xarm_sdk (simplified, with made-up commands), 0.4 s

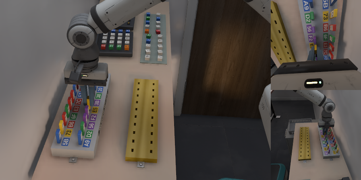R 699 76 35, 0 0 -100, 100 5 0, 7. Camera 498 773 636, 8 -78 -62, -99 -12 3
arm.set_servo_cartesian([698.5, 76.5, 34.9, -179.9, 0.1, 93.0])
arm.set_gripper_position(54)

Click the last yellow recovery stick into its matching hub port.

arm.set_servo_cartesian([698.4, 76.5, 15.9, -180.1, 0.1, 92.9])
arm.set_gripper_position(0)
